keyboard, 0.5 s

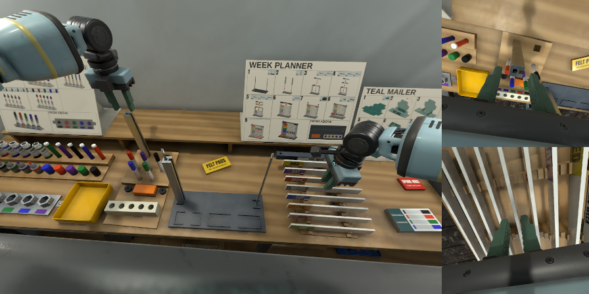R 352 527 315, 0 100 0, 6 0 100, 18. L -317 352 496, -1 100 -1, 100 0 -9, 42. Base. Head 4 48. Camera 627, 0 74 67, 100 0 0

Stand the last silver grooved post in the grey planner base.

L> d1 f5 s1
